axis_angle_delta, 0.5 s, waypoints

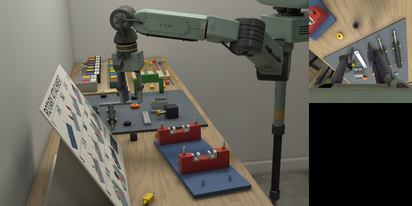R 775 83 123, -5 -6 -100, 80 -60 -1, 38. Base. Camera 1058 1336 483, -26 -92 -29, -96 29 -5

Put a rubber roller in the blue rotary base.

position: 3.6 -15.0 -2.2; rotation: 0.15 -0.09 0.98 24.4
